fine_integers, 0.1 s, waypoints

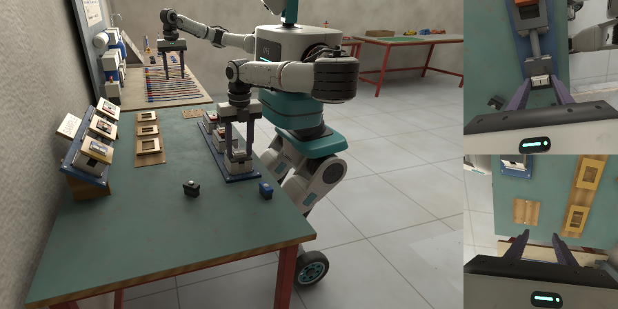R 428 -419 188, 0 0 -100, 100 -3 0, 62. L 325 209 77, -1 0 -100, -100 4 1, 55. Base. Camera 595 950 508, -27 -83 -49, -95 32 -1
42824,-41924,18828,-22574,-21830,-39,6171,32505,20944,7658,21774,-22591,-62,5471,0,0,0

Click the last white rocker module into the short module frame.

42793,-41944,18765,-22647,-21796,-52,6171,32473,20849,8558,21787,-22631,40,5471,2,5,-4
